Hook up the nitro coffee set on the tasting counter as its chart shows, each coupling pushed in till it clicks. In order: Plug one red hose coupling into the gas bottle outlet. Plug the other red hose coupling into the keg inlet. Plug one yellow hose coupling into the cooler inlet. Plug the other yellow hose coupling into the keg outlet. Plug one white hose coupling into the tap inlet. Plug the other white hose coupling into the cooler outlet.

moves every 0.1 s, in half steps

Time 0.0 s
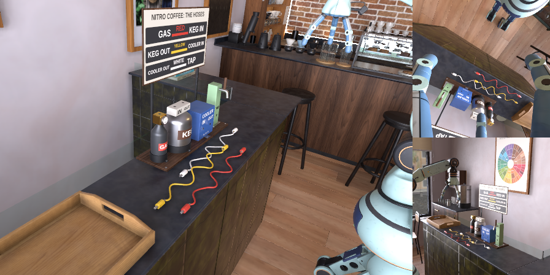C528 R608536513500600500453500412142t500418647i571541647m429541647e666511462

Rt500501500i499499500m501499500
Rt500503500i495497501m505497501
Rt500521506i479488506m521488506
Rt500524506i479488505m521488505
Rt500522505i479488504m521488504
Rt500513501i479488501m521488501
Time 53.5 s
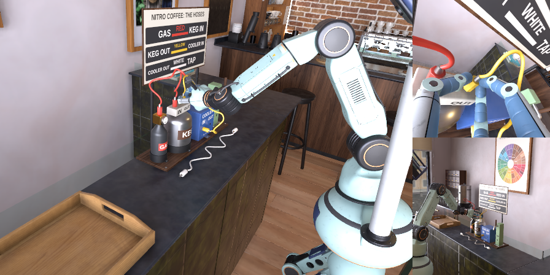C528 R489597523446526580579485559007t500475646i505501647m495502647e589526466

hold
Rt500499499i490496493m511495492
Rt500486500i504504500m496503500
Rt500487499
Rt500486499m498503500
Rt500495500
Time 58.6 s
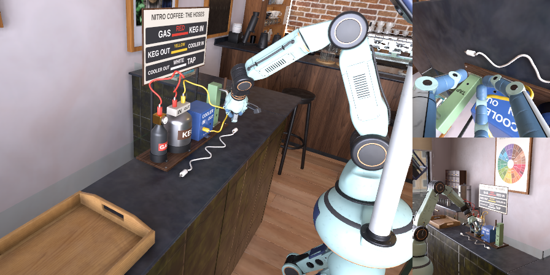C528 R540621537505583556412530464020t500466647i509505647m492505647e602520473

R507526541490552528500
R507526541493554527500
R505528541493554527500
R503530540493554527500
R503530540495552526500
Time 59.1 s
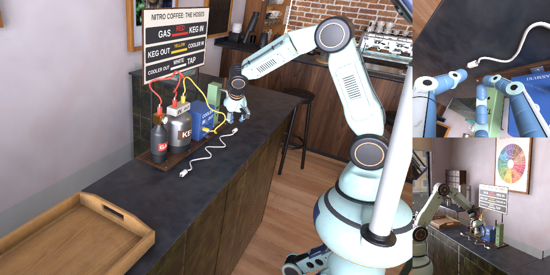C528 R541629548509588546401503512020t500466647i509505647m492505647e597524481

R505530536496548524500
R504532530495540519500
R502532523494530513500
R502530517496520505500
R499524510
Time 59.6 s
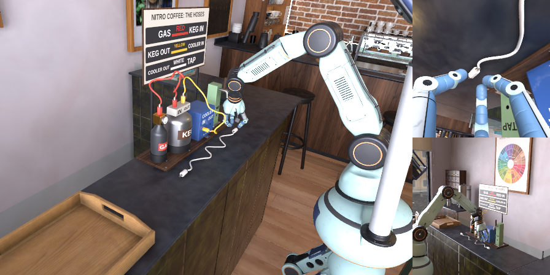C528 R542637555511591539409493541020t500466647i509505647m492505647e593530488

R499516504
R500506500500500500500
hold
hold
hold
R504504509
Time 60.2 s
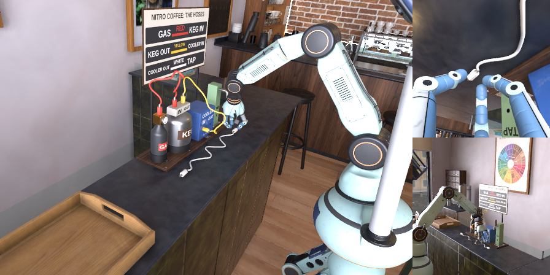C528 R542639555511591539409493541020t500466647i509505647m492505647e592531489

R505510520
R507522529
R506530531
R504534524500498500500
R504534516
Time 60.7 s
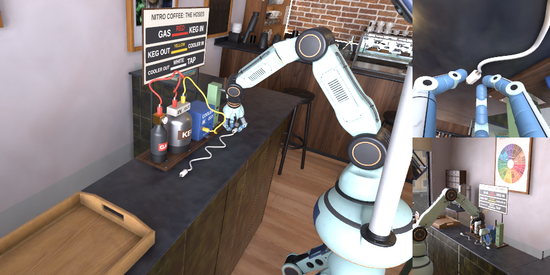C528 R544646562511591539409493541020t500466647i509505647m492505647e589535494

R502524507
R500514500
R500506500
R500502500
Ri499499500
Rt500500499i499499499
Rt500505500i495497500m505497500
R500502500
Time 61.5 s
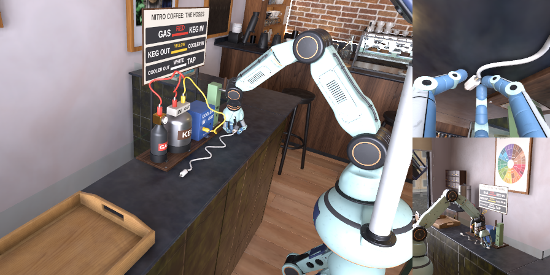C528 R544649563511591539409493541018t500467646i508504647m493505647e588536495

R500502500
R500504500t500505500
Rt500505500
Rt500505500
Rt500504499i492496496m510495495
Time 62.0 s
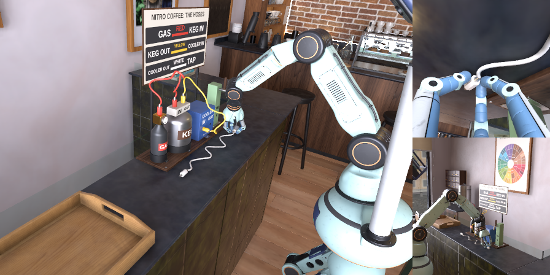C528 R544649562511591539409493541012t500473647i506504648m493504649e588536495

Rt500514494i480488486m522488485
Rt500523488i471483475m531482473
Rt500525487i468483471m533482469
Rm534482469
hold
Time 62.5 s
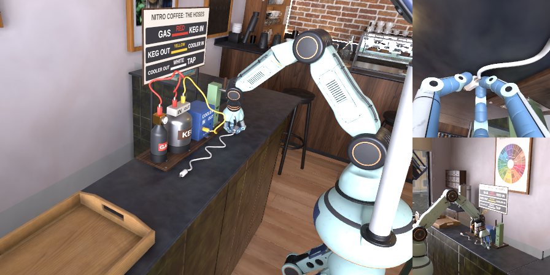C528 R544649563511591539409493541007t500476645i505501647m495502648e588537495

hold
R500488500501500502500
R500476500503496505500
R502466501509484511500t500518492i474486479m528485478
R506464502516470519500t500516493i476488482m526486480
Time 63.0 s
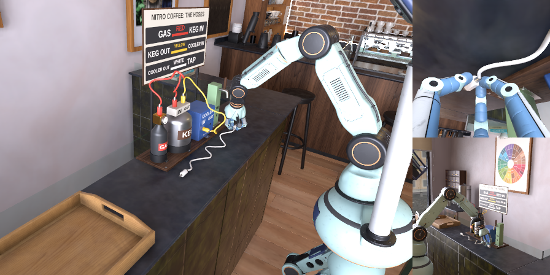C528 R544644563501589545406486532007t500476646i505501647m495502648e592533493

R508466502515462527500
R510470503513460537500t500518492i475487480m527485478
R509478505504474547500t500520491i472485477m530483475
R509486505493486554500t500518492i475487480m527485478
R508492508491482556500t500520491i472485477m530484475
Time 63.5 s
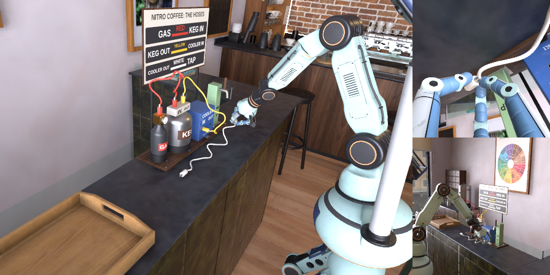C528 R545637564455578545415447507007t500476646i505501647m494502648e605523490

R508494510492472552500t500523489i470484473m532482471
R508498510492462545500t500524488i469483471m534481469
R505504512491456539500i469483472
R503506513490452537500
R502508515488450536500
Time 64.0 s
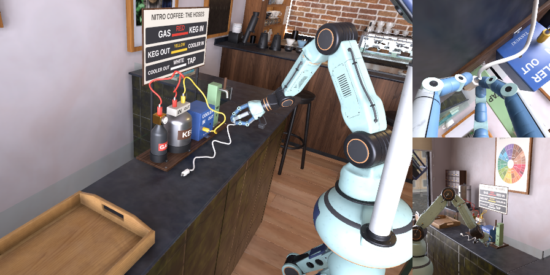C528 R544636566417555513444419486007t500476645i504501647m495502648e610530506

R502508515489448534500
R500508516492446531500
R497510518495444528500
R493510517498444524500
R492508514501446519500
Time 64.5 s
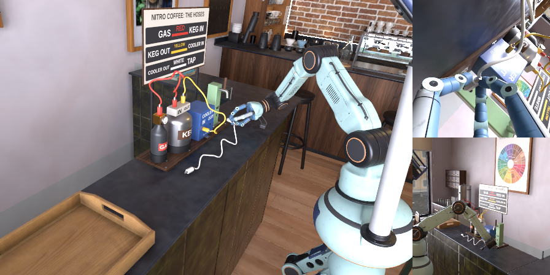C528 R543638568412533465477407470007t500476645i504501647m495502648e611553529

R491508512504450516500
R491506510507460512500t500521490i471485475m531483473
R489504509508470508500t500516493i476488482m526486480
R487502509507482504500
R485502508505492504500
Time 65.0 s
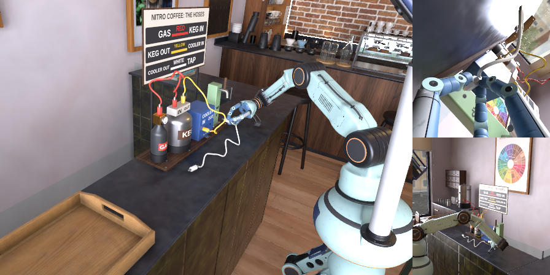C528 R540639570424530442495409460008t500476646i505501647m494502648e608571538

Rt500517493
R498500501
hold
hold
R496496501
R492490500500498500500
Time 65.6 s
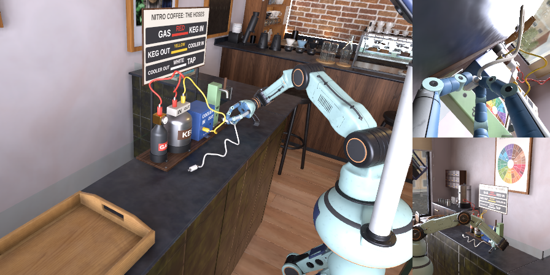C528 R539638571424529442496409459008t500476646i505501647m494502648e607572538

R485486500501498498500
R481486503499498498500
R482488503
R486494505
R486498506
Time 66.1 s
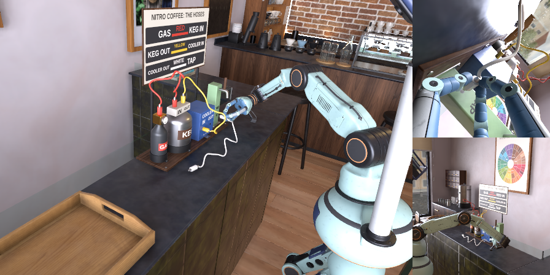C528 R535635572425530441495409460008t500476646i505501647m494502648e605573537

R485500508
R487500509
R490500508
R493500504t500518492i474487480m527485478
Rt500521491i472485477m530483475
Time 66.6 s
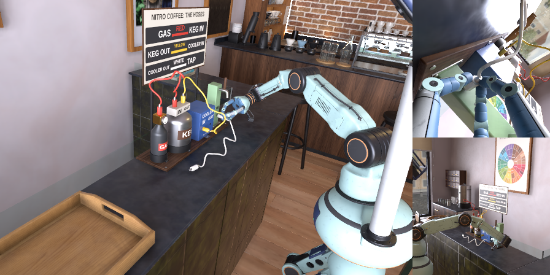C528 R533635573425530441495408460008t500476646i505501647m495503648e604576538

Rt500523489i469484473m532482471
Rt500524488i468483471m533481469
R495500503m533481470
R490500506
R485500508
